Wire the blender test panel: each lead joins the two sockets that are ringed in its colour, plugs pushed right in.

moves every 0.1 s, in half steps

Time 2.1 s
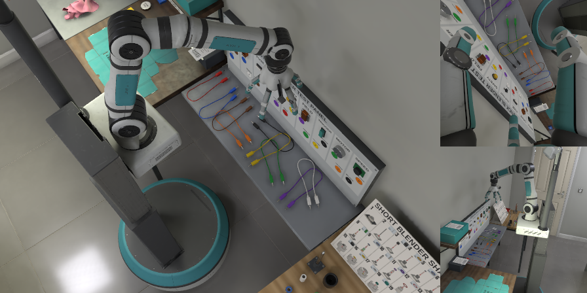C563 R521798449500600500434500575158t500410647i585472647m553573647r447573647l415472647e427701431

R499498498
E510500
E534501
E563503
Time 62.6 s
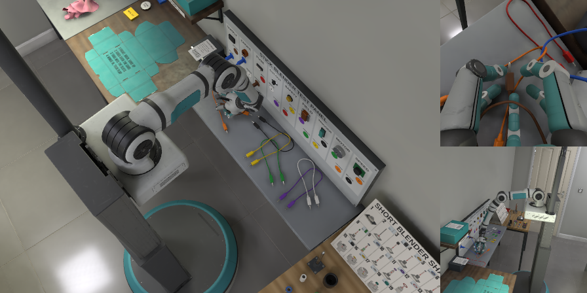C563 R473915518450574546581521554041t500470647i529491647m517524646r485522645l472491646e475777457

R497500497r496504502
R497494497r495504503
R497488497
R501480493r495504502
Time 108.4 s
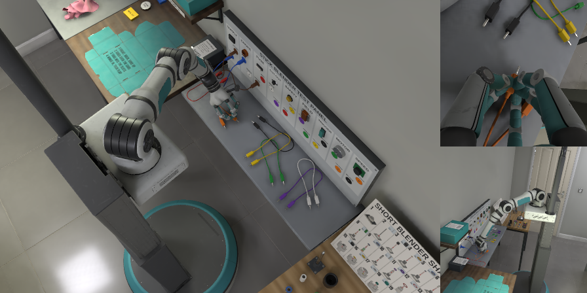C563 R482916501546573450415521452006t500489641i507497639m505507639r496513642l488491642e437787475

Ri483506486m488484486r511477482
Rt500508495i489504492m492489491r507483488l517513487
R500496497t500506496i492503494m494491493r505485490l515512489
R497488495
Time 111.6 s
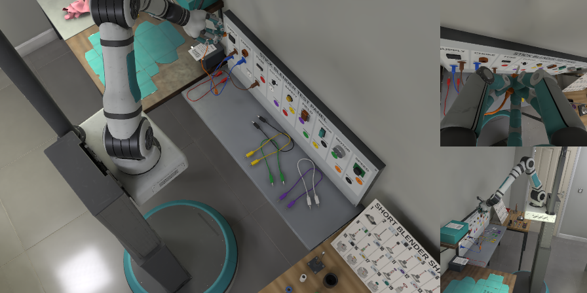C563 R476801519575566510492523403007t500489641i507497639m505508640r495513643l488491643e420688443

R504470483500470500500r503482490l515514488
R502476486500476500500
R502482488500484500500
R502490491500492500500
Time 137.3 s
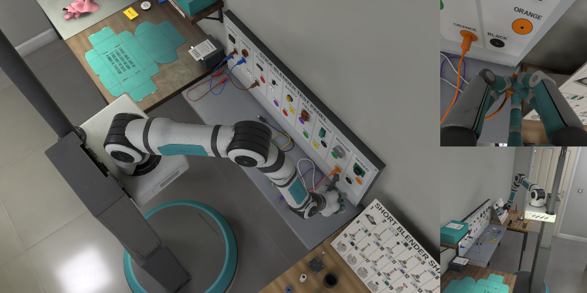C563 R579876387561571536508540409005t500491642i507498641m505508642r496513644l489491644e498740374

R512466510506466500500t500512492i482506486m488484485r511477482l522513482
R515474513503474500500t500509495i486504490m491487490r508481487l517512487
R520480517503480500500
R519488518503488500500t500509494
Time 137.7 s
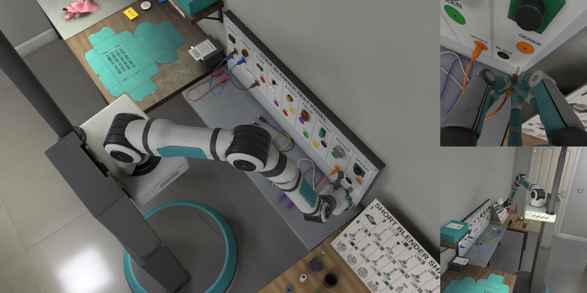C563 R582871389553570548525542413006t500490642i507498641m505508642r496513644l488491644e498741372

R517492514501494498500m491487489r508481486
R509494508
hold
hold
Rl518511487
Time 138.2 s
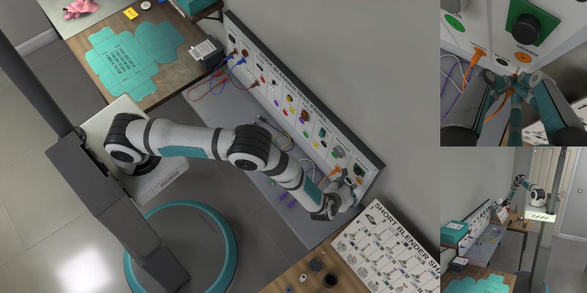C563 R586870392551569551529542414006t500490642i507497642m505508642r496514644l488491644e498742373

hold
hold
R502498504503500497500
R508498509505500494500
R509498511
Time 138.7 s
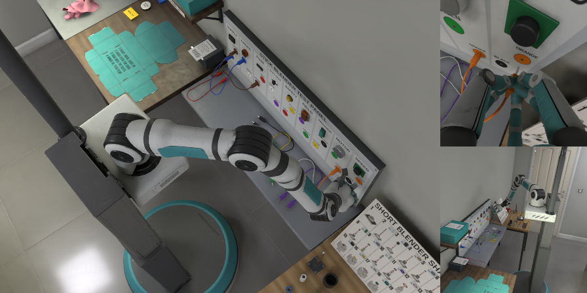C563 R587870392552567553530543415006t500490642i507497642m505508642r496513644l488491644e499743373

R509496508
R508496506
R505498507
R505498507
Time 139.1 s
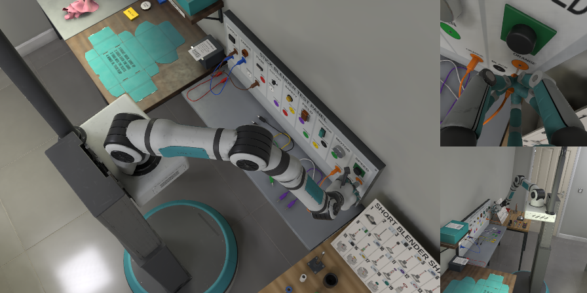C563 R589870394553566553530544415006t500490642i507497642m505508642r496513644l488491644e499744374

R505496507
R503496505
hold
R497498500
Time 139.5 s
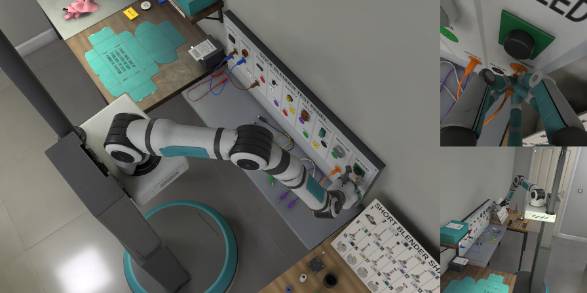C563 R590870395553566553530544415006t500490642i507497642m505508642r496513644l488491644e499745374

hold
Rt500512492i482506486m489484486r511478482l522513483
R502498504t500517487i476508479m485479479r515472475l528515475
R506498508t500518486i475508477m484478477r515471473l529516473
R509498511t500519485i473509475m483476475r516470471l531517471
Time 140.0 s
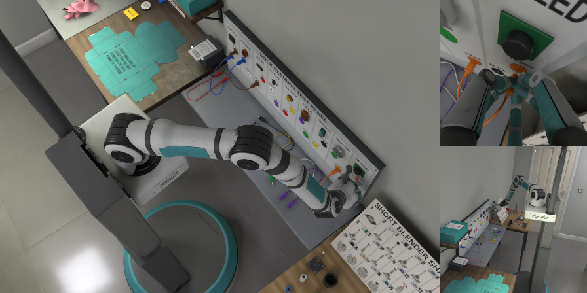C563 R590870395553566553530544415005t500491642i507498641m505507642r496513644l489491644e500745375

R514498512t500522482i470510470m481473469r518467465l534518465
R517498514t500525479i467510465m479471464r520465460l536520460
R512498513t500526477i466511462m478470461r520464457l537520457
R514496514
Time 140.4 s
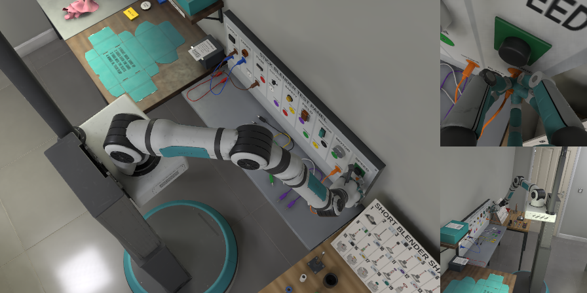C563 R592870396553567553530544415004t500492641i506499640m505508641r496513644l489491644e500746376

R517498514i467510463
R517498514
Rm479469462
R503500505t500525478l537521458
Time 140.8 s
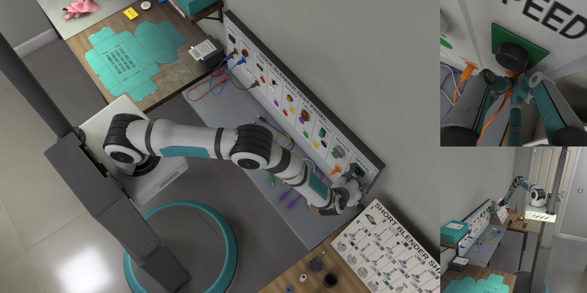C563 R593870397553567553530544415004t500492641i506499640m504508641r496513644l489491643e500747376

R494498500r521464457
R494498500
hold
hold
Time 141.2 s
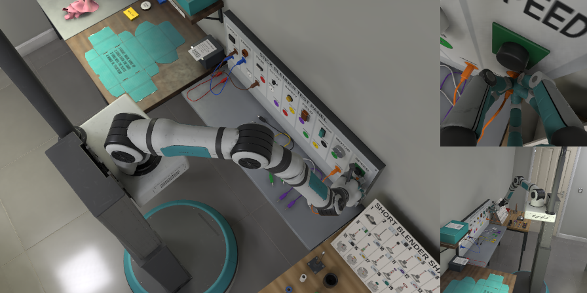C563 R593870397553566553530544415004t500492641i506499640m505508641r496513644l490491643e500746376

R496498502
R494498500501500498500t500514490i480506484m487482484r513478482l522512482
R493498499504502493500t500501500i499500500m500499500r500499500l501500500
R491498498505502491500t500499500i500500499m500501500r499500500l499500500
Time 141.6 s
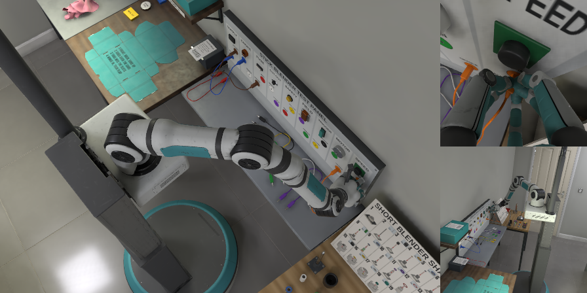C563 R593869397556564553531544416008t500490642i508498642m506509642r496515645l488490644e500746376

R491498495505502494500t500499500i500500499m500501500r499500500
R488494493t500492502i508497502m504505502r495502500l494501501
R485486487500500500500t500487503i513495504m508509503r492505501l490500502
R477474481497498503500t500484503i516494504m510512503r490508501l487499502
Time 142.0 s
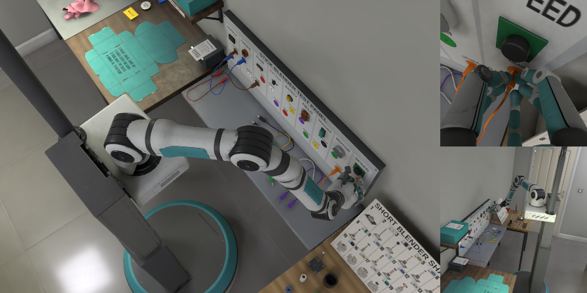C563 R590868395557562554531545416024t500480645i517495644m511515645r490518646l481490646e499745374

R469464471495498506500t500488502i513496503m508510502r491507501l489500501
R464458465492498504500i508497501m505507501
R461456465490498499500
R462464473487498494500t500499500i502499500
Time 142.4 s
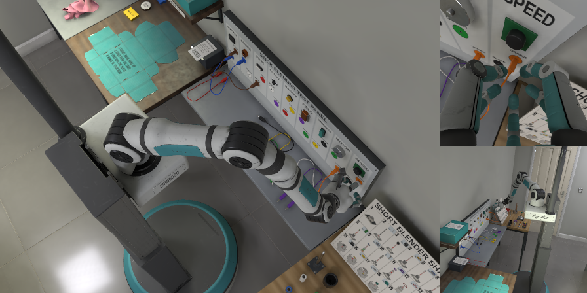C563 R583860387555566551531540414043t500471646i527491646m517524646r483524646l472491646e496734371

R466476484485500487500
R463486500483500486500
R455494517483500486500
R443498533488500490500
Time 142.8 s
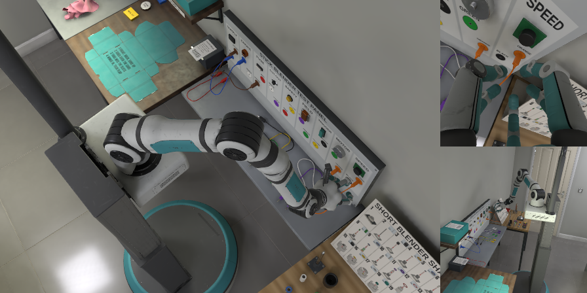C563 R575858388562566543534526410043t500471646i528491646m517524646r482524646l472491646e493725372

R430500549494500495500
R423500558
R419500562
R416500565
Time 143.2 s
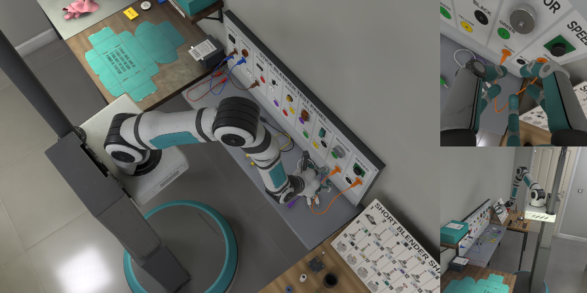C563 R559858401563566541535524409043t500471646i528491646m517524646r482524646l472491646e491720379

R416500565
R416502565
R418500564
R418500564500500500500
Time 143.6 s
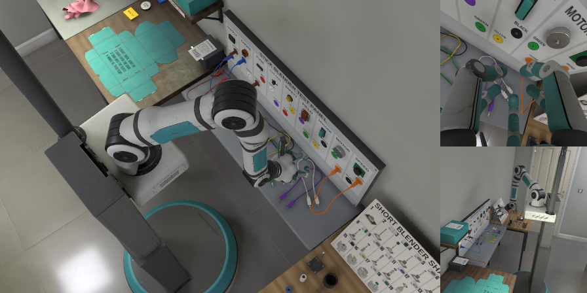C563 R541858415563566541535524409043t500471646i528491646m517524646r482524646l472491646e490716388

R418502564
R418502564
R418500564501500498500
R418500564
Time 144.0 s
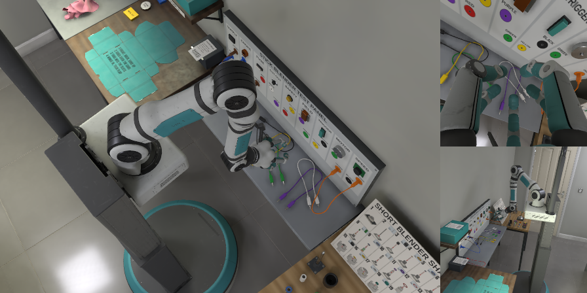C563 R524859429564565541534524409043t500471646i528491646m517524646r482524646l472491646e490716402

R416502563
R416504563500500500500
R420506561
R427516556499500502500
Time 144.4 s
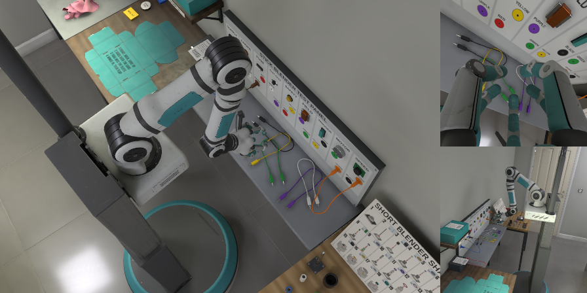C563 R506860443563566541534523409043t500471646i528491646m517524646r482524646l472491646e487719423

R439532548
R453552537499500504500
R467574524498500506500
R476588516495500506500
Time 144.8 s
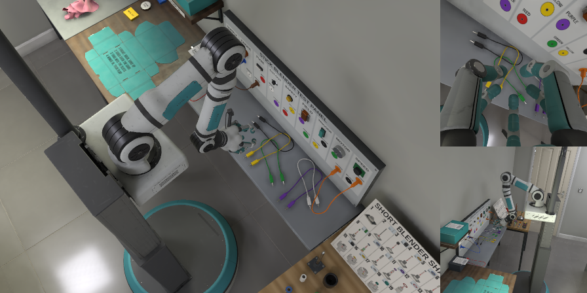C563 R497874450561569539533523408043t500471646i528491646m517524646r482524646l472491646e483731441

R481594513496500507500
R486594514496500507500
R490592512498500506500
R495584509497500503500
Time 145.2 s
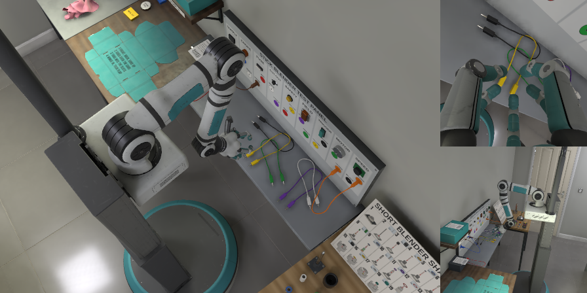C563 R494894453558572537532522408043t500471646i528491646m517524646r482524646l472491646e482750450

R500574506497500503500
R505558504
R506540502
R504524501
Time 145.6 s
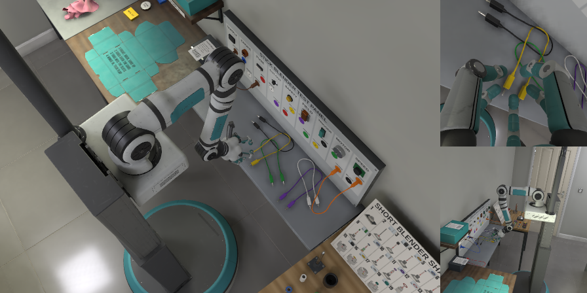C563 R495906455558573537532521408043t500471646i528491646m517524646r482524646l472491646e482763451

hold
hold
hold
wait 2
R501498496
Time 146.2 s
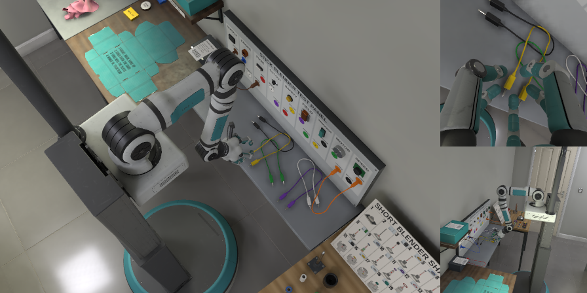C563 R495907455558573537532521408043t500471646i528491646m517524646r482524646l472491646e482764451

hold
hold
hold
R506506500
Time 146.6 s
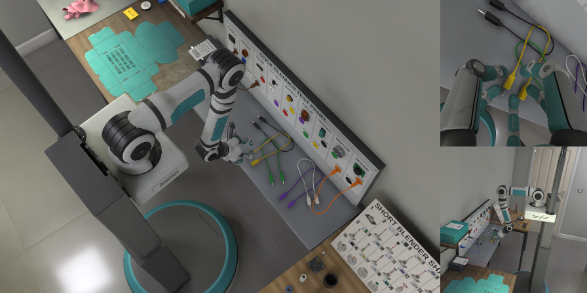C563 R495907455558573537532521408043t500471646i528491646m517524646r482524646l472491646e482764451

R514514502500502500500
R520522501
R523524501
R520524501
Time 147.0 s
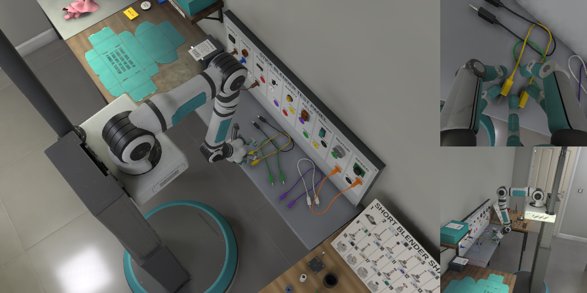C563 R500912455558573536531521407043t500471646i528491646m517524646r482524646l472491646e484767449

R513522500
R506518500
R502512501
R500506500
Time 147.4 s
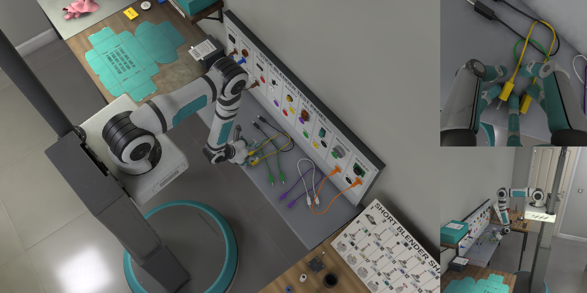C563 R501915456558573536531521407043t500471646i528491646m517524646r484524646l473491646e484771448

hold
Rl498500501
Rr498501501
Rt500501500i499500500m500499500r499500501l499501501
R498504499t500504501i496501501m498497501r501497501l503502501
R498506499t500508501i493503501m495494501r503494501l506503501
R498506499t500510500i490503500m494492500r504492501l508504501
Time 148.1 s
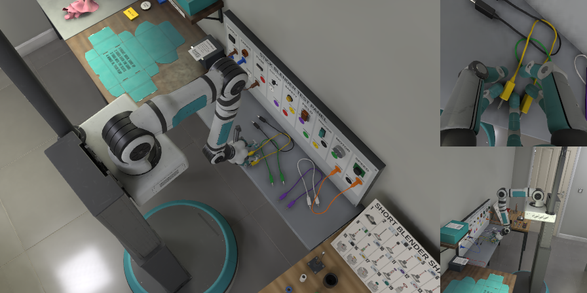C563 R501916456558573536531521407035t500474647i525492647m516522647r487521646l477491646e484771448

Rt500506500i494502500m496495500r501496501l503502501
Ri497501499m498497499r499499500l500501500
Rt500505497i492503496m495493496r503493496l507504496
Rt500511493i484505490m490486490r508485490l515507490
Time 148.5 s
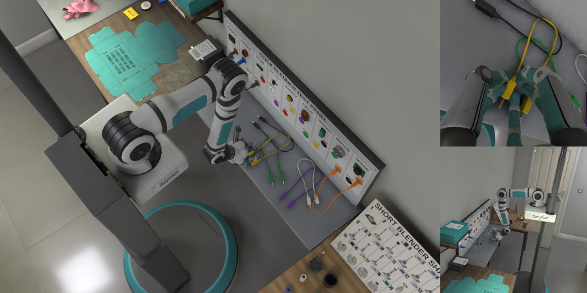C563 R501917456558573536531521407024t500480647i519494647m512517647r489518646l481492646e484772448

Rt500516490i478507485m487481485r512480485l522509485
R501498498500502500500t500514490i480506485m488483485r512478483l522511483
Rt500515489i480507483m487482483r512476480l524514479
Rt500514490i481507485l524514480
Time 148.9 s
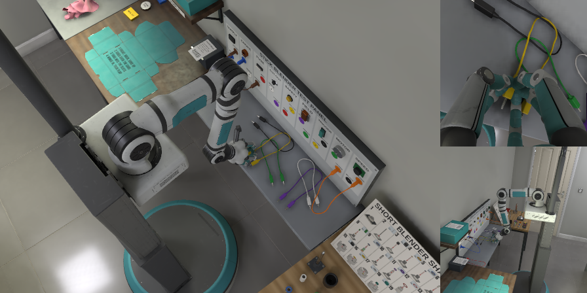C563 R501917456558573535530521407007t500489641i507497639m506508640r496513642l488491643e484772448

Rr511477481
Ri482506486r510477482
hold
hold
R498490499
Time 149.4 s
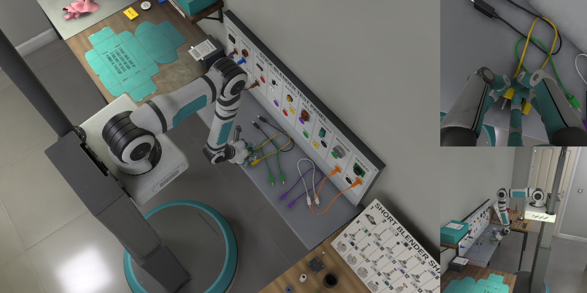C563 R501917456558573535530521407006t500490641i507497639m506508640r496513642l488491643e484772448

R500478497
R500462497
R500446497r509476482
R498428499
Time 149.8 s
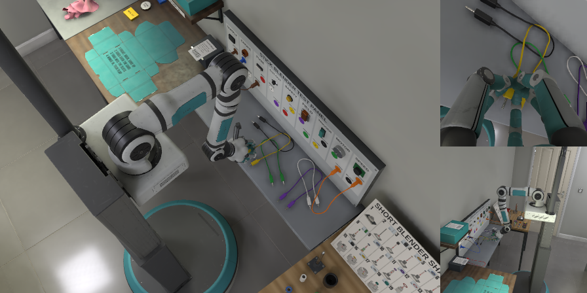C563 R501909456558573535530521407006t500490641i507498639m506508640r496513642l488491643e484764448

R498414499l524515480
R500404497
R501398496501500498500
R501394496501504498500
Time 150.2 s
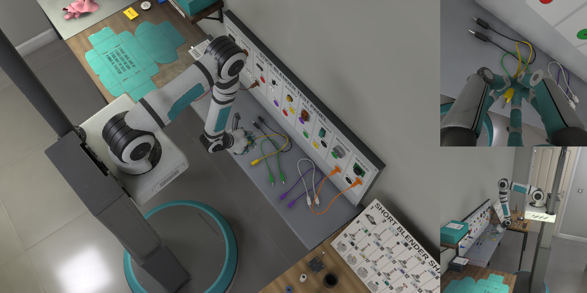C563 R501889456558573536530521407006t500490641i507498639m506508640r496513642l488491643e483744447

R502394494500508500500
R502394494499514502500
R504396493499520504500r508476482
R504396493498526506500
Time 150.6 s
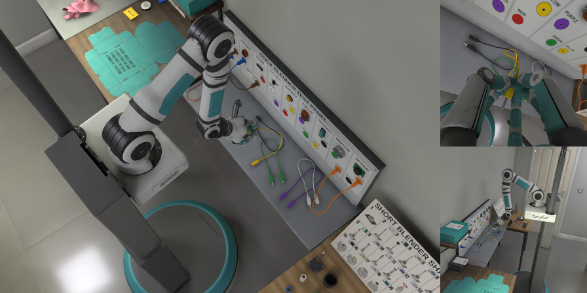C563 R502866455560574529521521404006t500490641i507498639m506508640r496513642l488491643e474719444

R505394491498528506500
R502394491499528502500
R502394491500524500500
R502398494500518500500
